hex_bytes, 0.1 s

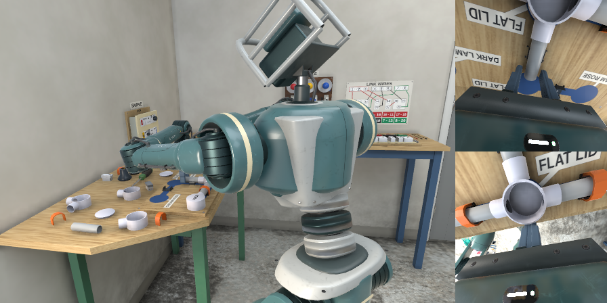R -38 397 1014, 0 100 0, 20 0 98, 0. L -191 392 1046, -1 100 0, -19 0 -98, 36. Base. Camera 1277, -1 26 96, 100 4 0

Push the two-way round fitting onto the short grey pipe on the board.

800800800800800800FFF7DB8207567FD801839AC5800800800
